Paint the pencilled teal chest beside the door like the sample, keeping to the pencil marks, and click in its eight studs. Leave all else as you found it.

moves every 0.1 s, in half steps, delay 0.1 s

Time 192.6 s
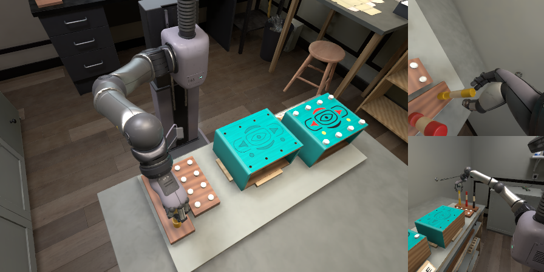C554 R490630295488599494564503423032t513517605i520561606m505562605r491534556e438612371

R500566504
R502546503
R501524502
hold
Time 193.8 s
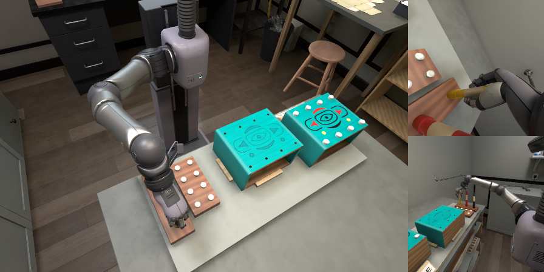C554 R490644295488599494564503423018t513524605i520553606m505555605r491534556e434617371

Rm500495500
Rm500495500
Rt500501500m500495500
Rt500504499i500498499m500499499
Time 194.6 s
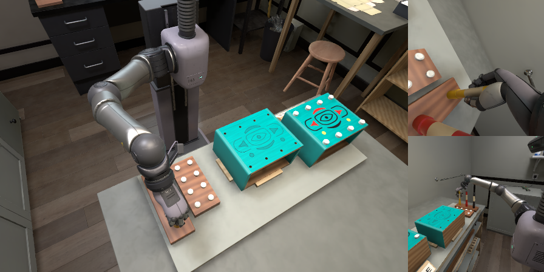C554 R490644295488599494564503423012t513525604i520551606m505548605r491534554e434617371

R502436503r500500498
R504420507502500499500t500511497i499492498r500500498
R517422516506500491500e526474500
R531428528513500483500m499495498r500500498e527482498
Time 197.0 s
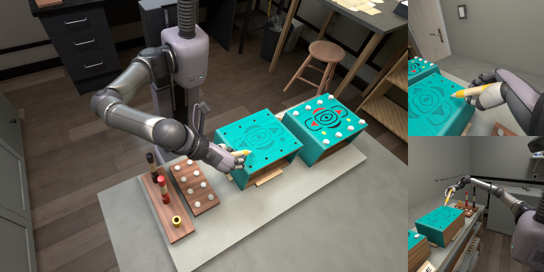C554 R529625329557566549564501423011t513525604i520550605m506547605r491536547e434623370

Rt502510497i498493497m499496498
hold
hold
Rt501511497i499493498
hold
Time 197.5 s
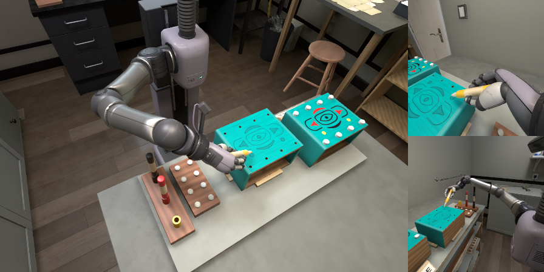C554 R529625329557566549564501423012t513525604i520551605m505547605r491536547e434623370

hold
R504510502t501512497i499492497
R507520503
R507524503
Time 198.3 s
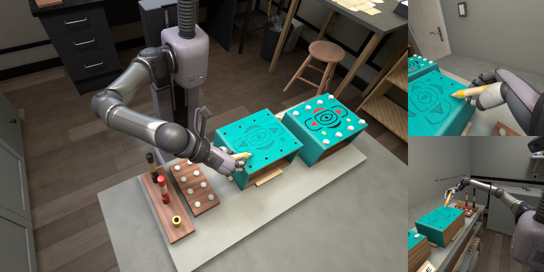C554 R530629329557566549564501424011t512525604i520550605m505547605r491536547e434624370

R506502499
R509500499
R511498503t502514496
R509498506
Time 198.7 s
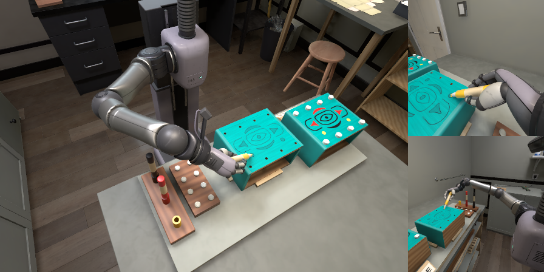C554 R531630328557566549564501423011t513525604i520550605m505547605r491536547e435624370

R508498509t502515495m499494497
R505498511i498490497
R500498512
R497498511
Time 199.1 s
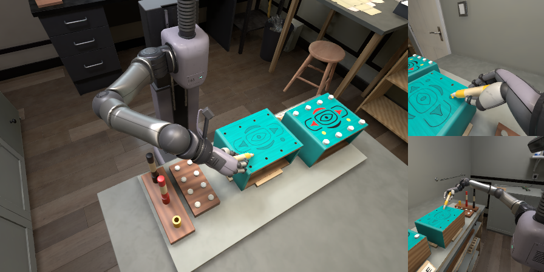C554 R532630329557566549564501423011t513526604i520551605m505547605r491536547e435624369

R494498509
R491498505
R491498501
R493498497
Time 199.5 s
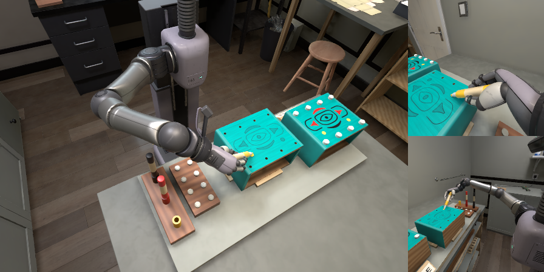C554 R531630330557566549564500423011t513526604i520551606m505547605r491536547e434624370

R495498496
R499500494
R504500495
R506498499
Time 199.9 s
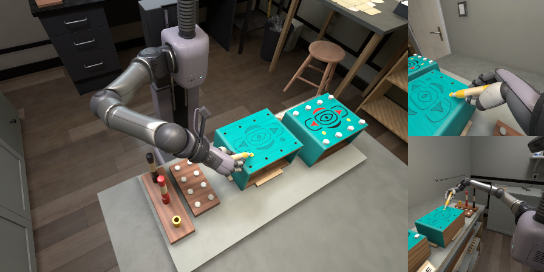C554 R530630329557566549564501423011t513526604i520550606m505547605r491536547e433624370

R508498505
R507494507
R511490510
R524486516e512498497
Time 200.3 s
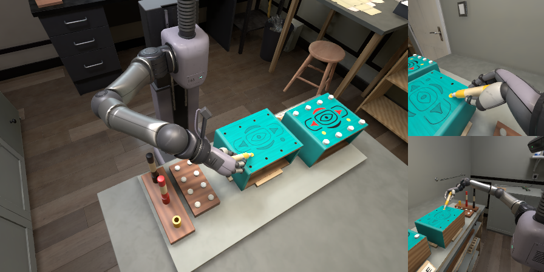C554 R531630329557566549564501424011t513525604i520550606m505547605r491536547e434624370

R542484526e520496495
R568484543e533492492
R589486553e543486490
R601494562e552484489
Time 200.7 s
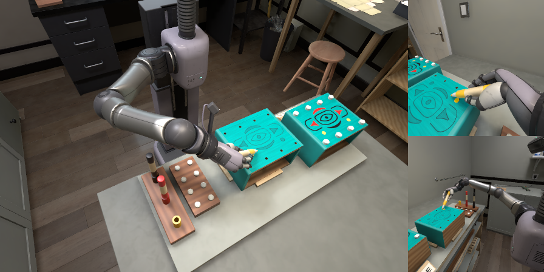C554 R536627332557566549564501423011t513525604i520550606m505547605r491536547e437623369

R601500562i498489496m500495498e553486491
R583506552
R563506539
R538504524
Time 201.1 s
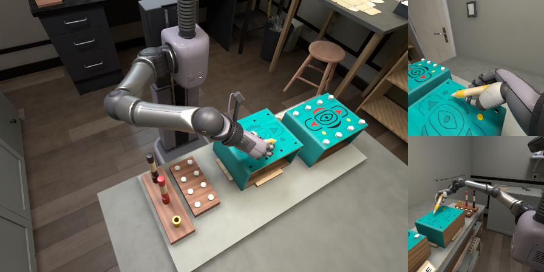C554 R550627341557566549565501424011t513525604i520550606m505547605r491536547e446621367

hold
hold
hold
hold
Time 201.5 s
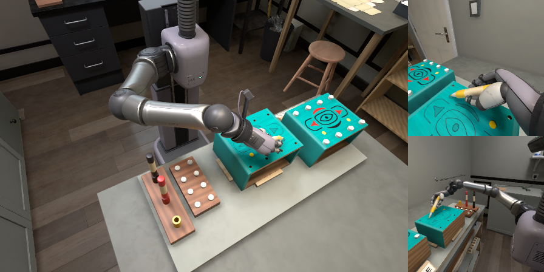C554 R557628344557566549564501424011t513525604i520550606m505547605r491536547e449620367

R502504503
R502508503
R501510502
R500508500
R502506499
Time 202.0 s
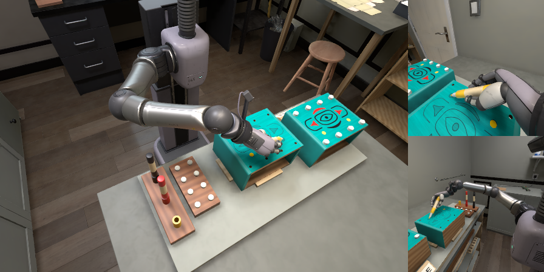C554 R557629344557566549564501424011t513525604i520550606m505547605r491536547e449620367

R506502499
R509500499
R511500503
R510500505
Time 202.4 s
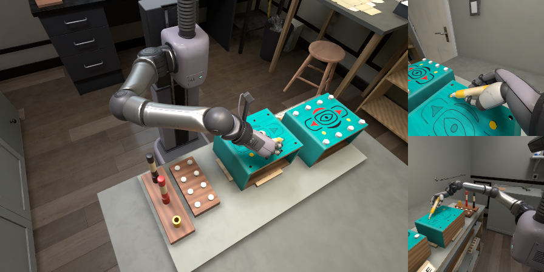C554 R558630344557566549564500424011t513525604i520550606m505547605r491536547e449620367

R508500509
R505498511t501514496m500496498
R501498513
R497498511
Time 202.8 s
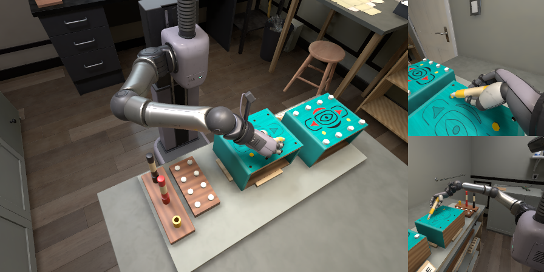C554 R559630344557566549564501423011t512525604i520550606m505547605r491536547e450620367

R494498509
R491498505
R491498501
R493498497
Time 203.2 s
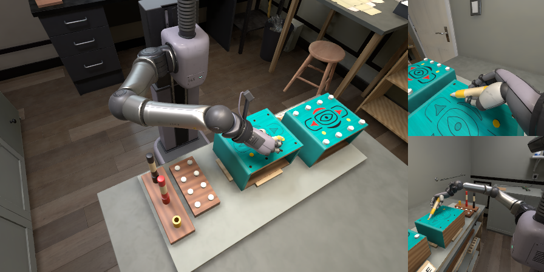C554 R558630345557566549564501423011t512525604i520550606m505547605r491536547e449620367

R495498496
R501498495
R503498493
R507498500
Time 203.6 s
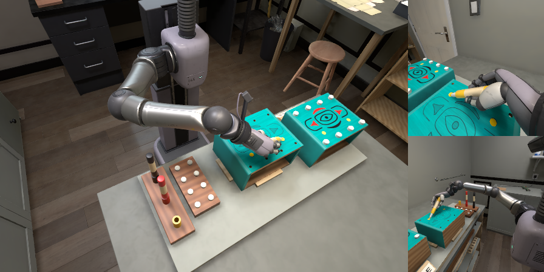C554 R557630344557566549564501423011t512525604i520550606m505547605r491536547e448620367

R508498505
R508494509
R503488505
R484480493
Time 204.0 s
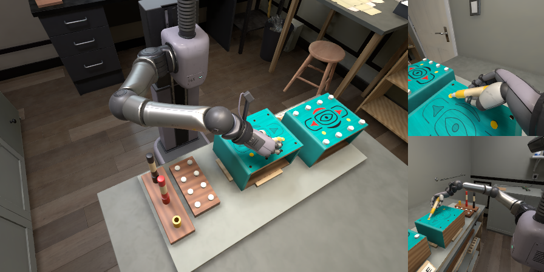C554 R558630344557566549564501424011t512525604i520550606m505547605r491536547e449620367

R461472475498500501500e479504504
R431462453495502503500
R411456435492500510500
R400456428484500519500
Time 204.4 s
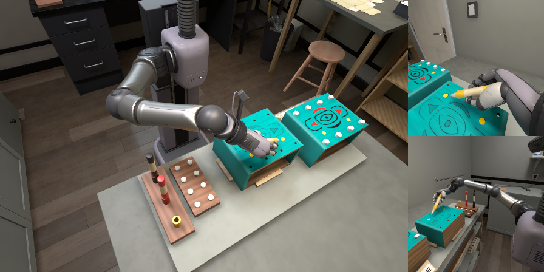C554 R553626341557567548564500423011t512525604i520550606m505547605r491536547e447620367

R400462428477500528500
R403466433471500534500e492468510
R405470434469500538500e499468510
R407472435467500539500e502466511
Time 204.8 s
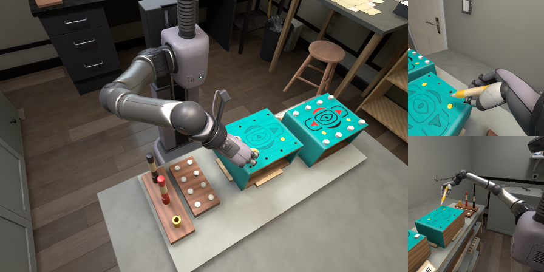C554 R534620327546580538564500423011t512525604i520550606m505547605r491536547e443615369

R407476435466500540500t503515495i498489495e504466510
R408486437466500540500e501470509
R408496437466500540500e499478505
R409510436468500540500e494488506
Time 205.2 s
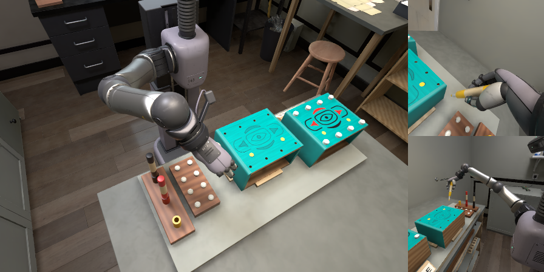C554 R518617315527594522564500423011t512525604i520550605m505547605r491536547e443610370

R409520436468500540500e489496505
R409530436467500539500
R410536438467500539500
R419544444471500534500
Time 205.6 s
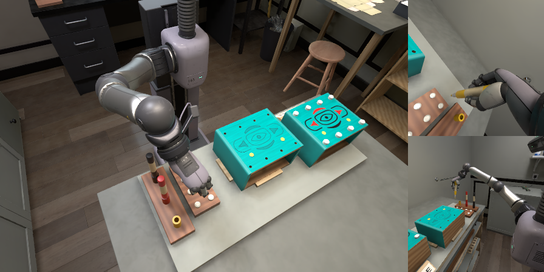C554 R502621304505600504564500423011t512525604i520550605m505547605r491536547e442609371

R435552455476500529500
R457556472484500519500
R476552484490500511500
R490536495
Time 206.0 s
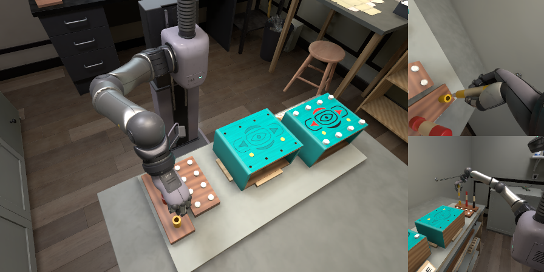C554 R491629296490599492564500423011t512525604i520550605m505547605r491536547e437611372

R497520499
hold
R502500503
hold
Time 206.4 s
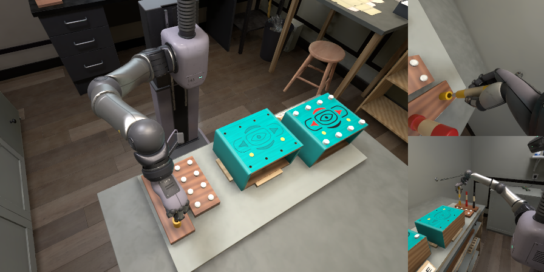C554 R490633295489599491564500423011t512525604i520550605m505547605r491536547e435613372

hold
R502506503
R502514503
R501524502
R501530502
R501532502e492518498
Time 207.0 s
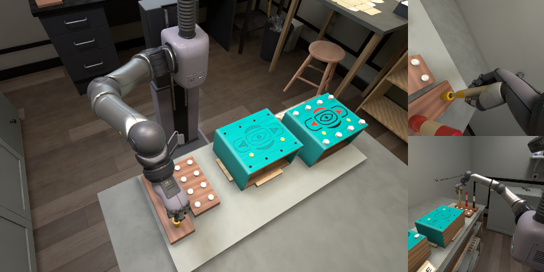C554 R490635296489599491564500423011t512525604i520550605m505547605r491536547e434614372

R502534503e494520494
R502532503
R501528502
R499520503500500500500
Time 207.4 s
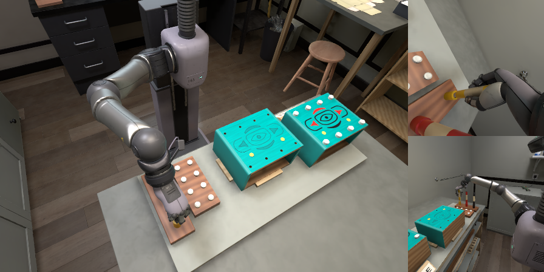C554 R490640295489599491564500423011t512525604i520550605m505547605r491536547e433616372

Rt503511497i498491497m500497499
Rt501504499i499497499m500499499
R502500503t500499500i500501500m500501500
Rt500498500i500502500m500502500
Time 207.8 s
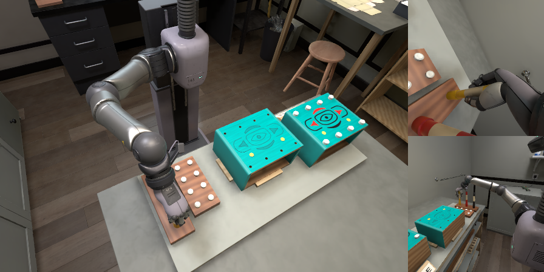C554 R490644295489599491564500423012t512525604i520550605m505547605r491536547e432617372

Rt500497500i500503500m500503500
Rt500496500i500504500m500504500
Rt500493500i500509500m500514500r500499504
Rt500496500m500512500
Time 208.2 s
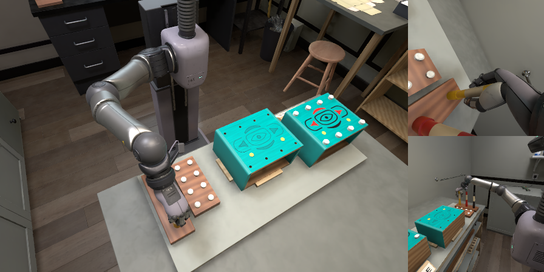C554 R490644296489599491564500423018t512521604i520554605m505550605r491536547e432618372

Rr500499504
Rr500499504
R501494502r500499504
R501480502m501500500r500499504
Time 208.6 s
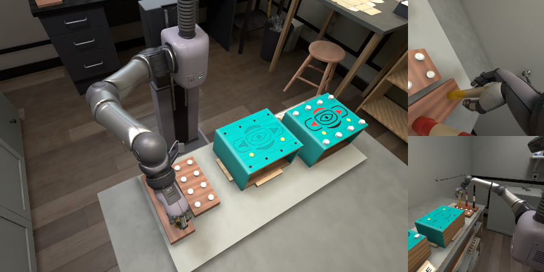C554 R490644296489599491564500423032t512517604i520561605m505562605r492535552e432618372

R501460502
R499430503
R498404501
R498392504
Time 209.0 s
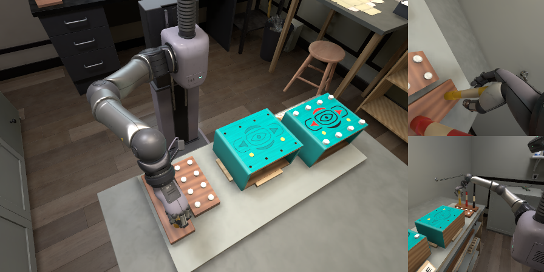C554 R490641295489599491564500423032t512517604i520561605m506562605r492534555e434615372

R497396507
R489424521501500502500
R479454539503500501500e478492511
R463482562503500501500
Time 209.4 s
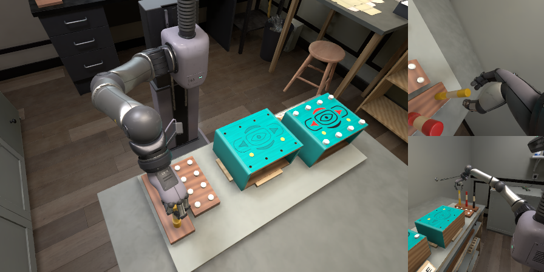C554 R490624296489599491564500423032t512517604i520561605m506562605r492534556e438608372

R453498580504500500500
R455502579
R465504566
R481502542503500501500
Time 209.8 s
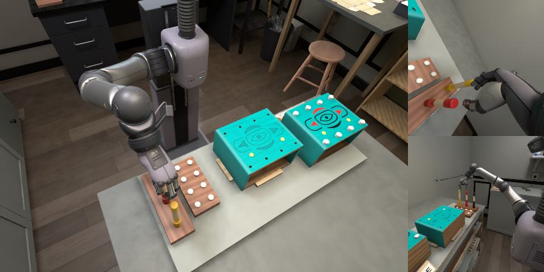C554 R483621307488599493564502423032t512517604i520561605m506562605r492534556e427610376

R492502521
hold
hold
hold
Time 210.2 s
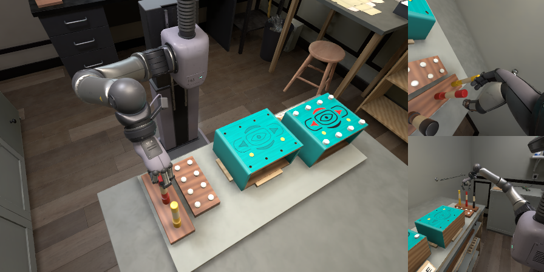C554 R480622312488599494564503423032t512517604i520561605m506562605r492534556e423612378

R500516504
R502538503
R502566503
R501582502
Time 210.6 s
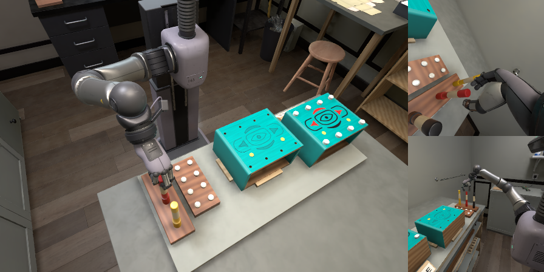C554 R480624312488599494564503423032t512517604i520561605m506562605r492534556e422613378

R501588502
R501582502
R502566503e485532502
R502544503e489522502
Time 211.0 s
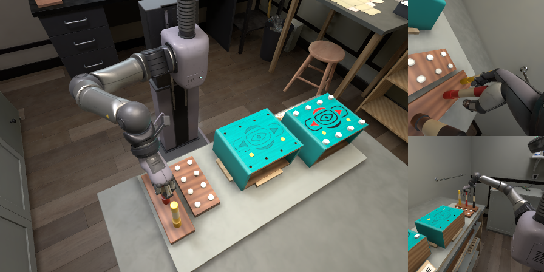C554 R480639312488599494564503423032t512517604i520561605m506562605r492534556e418617380

R501524502
hold
hold
Rt501504500i500496500m500496500
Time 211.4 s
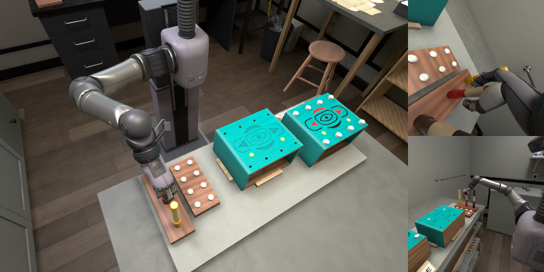C554 R480644312488599494564503423032t512517604i520561605m506562605r492534556e416620380

Rt501505500i500495500m500495500
Ri500495500m500495500
Rt500504500i500495500m500495500
Rt500503500i500495500m500495500
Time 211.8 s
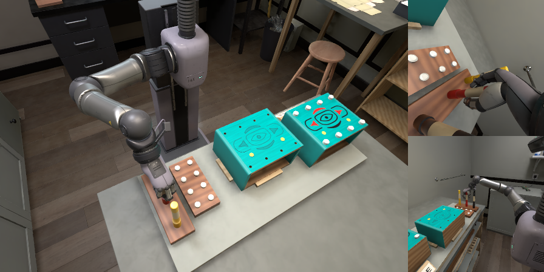C554 R480644312488599494564503423022t513522604i520556605m506557605r492534556e416620380

Rt500503500i500495500m500495500
Rt500503500i500495500m500495500
Rt500504500i500495500m500495500
Rt500499500i500500499m500494500
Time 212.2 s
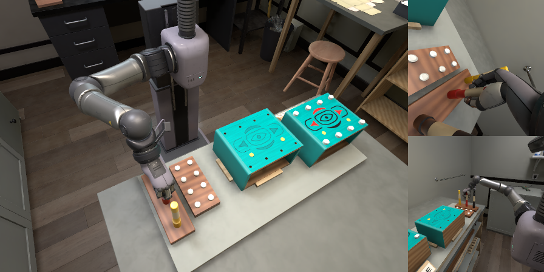C554 R480644312488599494564503423015t513524605i520551606m506551606r492534556e416620380

Rt500504499i500498499m500498499
Rt501511497i499495498m499497498r500500498
Rt501514496
R502496503t501512497i499494499m499496498r500500497
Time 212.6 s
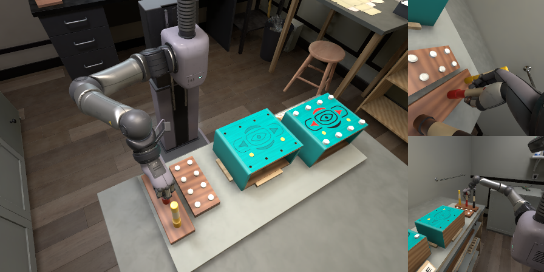C554 R480644312488599494564503423013t513525604i520550605m505550605r492534555e416620380

R502480503i499493498m500495497
R502460503r500500498
R502436503t501511497r500500498
R505422504502500499500
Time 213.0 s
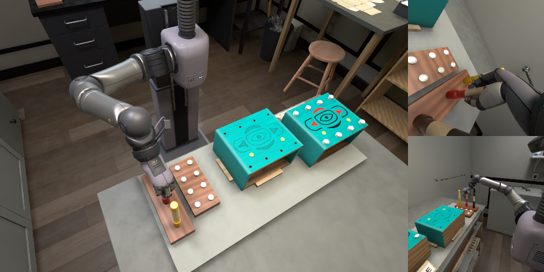C554 R480640312488599494564503423012t513525604i520550605m505550605r492534552e417619380

R517420513506500491500t501512496r500500498
R534428521513500483500r500500498
R549440531521502473500t501513496m500495498r500501498
R562446537525502468500i498493497r500501498
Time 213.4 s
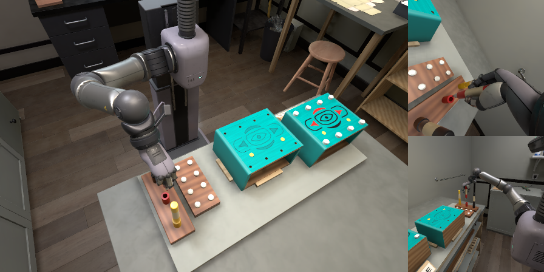C554 R482630314492600497564503423012t513526604i520550605m505550605r492534550e420615378

R567452541527500464500m500494498
R571456543528500462500t502513496i498492497r500501499e520496490
R570464542528500462500r500501499e517504490
R570472542530500461500t502514496
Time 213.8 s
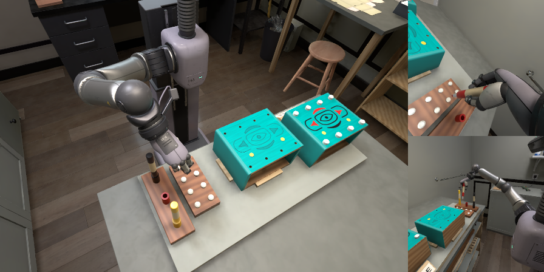C554 R495621321514598514564502423012t512526604i520550605m506550605r492535548e424612377

R568484543530500461500
R568496543531502462500
R566508542531502462500
R566520542531500462500
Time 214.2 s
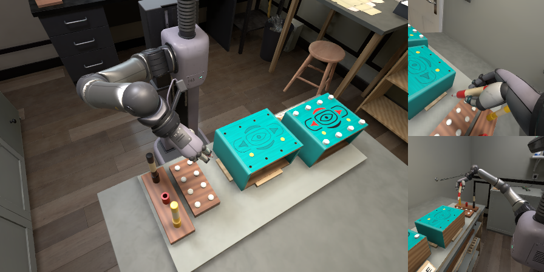C554 R507618328535589530564501423012t513526604i520550605m506550605r492536547e426614376

R564530540531500462500
R562536540529500463500
R550532533526500470500
R539526525519500477500
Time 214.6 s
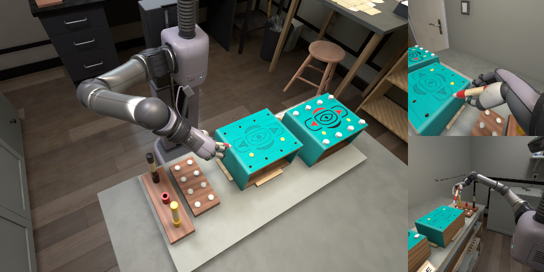C554 R518623335552574544564500423012t513526604i520550605m506550605r492536547e424618375

R524516516512500485500
R513508511
hold
hold
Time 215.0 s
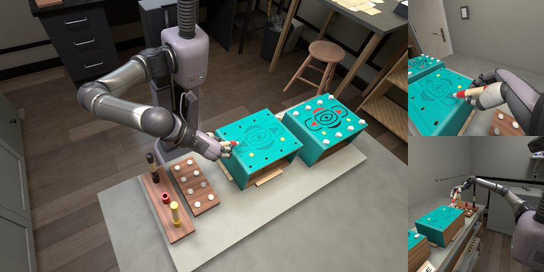C554 R522625337558566549564500423012t513526604i520550605m506550605r492536547e424621375

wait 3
R505508501
R508518502
R508522502
R505518501e501512497
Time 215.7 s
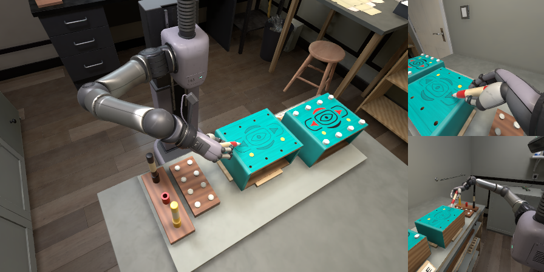C554 R522626337558566549564500423012t513526604i520550605m506550605r492536547e424621375

R502512499
R500508500
R504504502
R510500505
